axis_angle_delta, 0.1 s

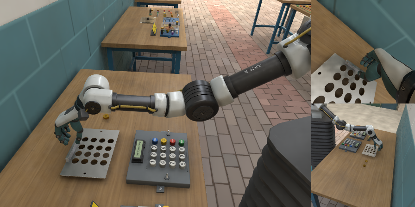R 652 -430 58, 2 5 -100, 95 -30 0, 23, tips 15 28 125, 21 66 125, 4 66 126, -12 66 122, -28 69 109. Base. Camera 566 179 608, -27 -77 -58, -95 32 2

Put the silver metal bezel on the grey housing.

position: -0.1 0.0 -0.6; gripper: 1.5; thumb: 0.0 0.6 0.0; index: 0.0 -0.5 0.0; middle: 0.0 -0.6 0.0; ring: 0.0 -0.5 0.0; little: 0.0 -0.5 0.0
base: 0.0 0.0 0.0
